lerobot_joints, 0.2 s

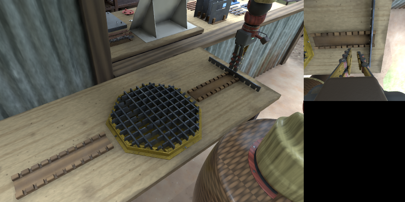R joints 40 34 25 85 0 36 -46, 507 -399 128, 0 0 -100, 9 -100 0, 18. Torso joints 382. Base. Camera 13 376 662, 61 -38 -69, -50 -86 3
{"j1.pos": 40.1, "j2.pos": 34.3, "j3.pos": 24.7, "j4.pos": 84.8, "j5.pos": 0.3, "j6.pos": 36.0, "j7.pos": -45.6, "grip.pos": 14, "t1.pos": 382.5, "forward.pos": 0.0, "left.pos": 0.0, "turn_left.pos": 0.0}

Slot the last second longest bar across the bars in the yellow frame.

{"j1.pos": 43.4, "j2.pos": 38.5, "j3.pos": 22.5, "j4.pos": 79.1, "j5.pos": -0.2, "j6.pos": 39.4, "j7.pos": -48.5, "grip.pos": 14, "t1.pos": 382.5, "forward.pos": -0.1, "left.pos": 0.0, "turn_left.pos": 0.0}
